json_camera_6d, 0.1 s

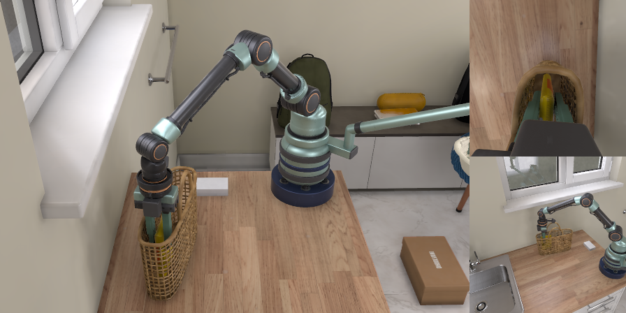R -157 180 1119, -1 85 53, -99 -9 13, 21. Camera 881, 0 -84 -54
{"arm": {"position": [-0.157, 0.180, 1.119], "rotation": [-0.158, 0.527, -0.835, -0.987, -0.092, 0.129], "gripper": 0.021}}

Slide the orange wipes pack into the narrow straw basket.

{"arm": {"position": [-0.157, 0.203, 1.133], "rotation": [-0.158, 0.525, -0.836, -0.987, -0.093, 0.129], "gripper": 0.012}}
